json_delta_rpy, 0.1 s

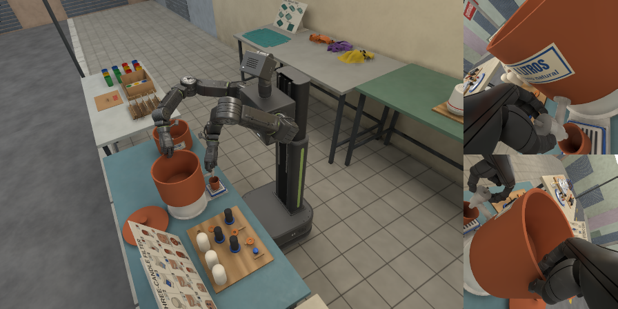R 581 -47 984, 29 2 -96, -6 100 0, 1, tips 13 30 104, 20 43 106, 5 43 105, -9 36 47, -18 35 43. L 408 47 893, 0 0 -100, -63 -78 0, 26, tips 13 -20 104, 20 -59 105, 6 -59 105, -8 -34 54, -18 -33 49. Base. Camera 632 1046 1858, -25 -71 -66, -90 41 -11

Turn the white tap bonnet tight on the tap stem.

{"right": {"grip": 0.00}, "left": {"rotation": {"roll": 0.0, "pitch": 0.0, "yaw": -1.0}, "grip": 0.13, "thumb": {"thumb_x": -0.4, "thumb_y": 2.2, "thumb_z": 1.3}, "ring": {"ring_x": 0.0, "ring_y": 0.0, "ring_z": -1.3}, "little": {"little_x": 0.3, "little_y": 0.0, "little_z": -0.9}}}
